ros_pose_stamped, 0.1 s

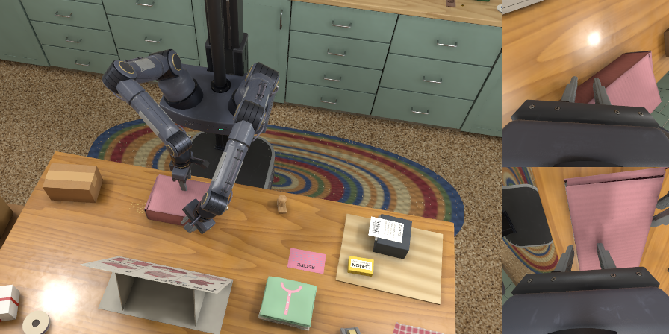R 506 7 100, 2 0 -100, 100 0 2, 44. L 656 56 56, 0 -50 -87, -50 -75 43, 30. Base. Camera 1435 476 1627, -56 -13 -82, -22 98 -1
right_pose: {position: {x: 0.5059, y: 0.0074, z: 0.1002}, orientation: {x: 0.707, y: 0.707, z: 0.007, w: 0.009}}
right_gripper: {position: 0.0442}
left_pose: {position: {x: 0.6563, y: 0.0557, z: 0.0557}, orientation: {x: 0.932, y: -0.252, z: 0.069, w: 0.249}}
left_gripper: {position: 0.0300}
base: {forward: 0.0000, left: 0.0000, turn_left: 0.000}

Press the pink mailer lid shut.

right_pose: {position: {x: 0.5047, y: 0.0081, z: 0.0853}, orientation: {x: 0.704, y: 0.708, z: -0.035, w: -0.033}}
right_gripper: {position: 0.0441}
left_pose: {position: {x: 0.6565, y: 0.0556, z: 0.0557}, orientation: {x: 0.932, y: -0.252, z: 0.069, w: 0.250}}
base: {forward: 0.0000, left: -0.0001, turn_left: 0.000}
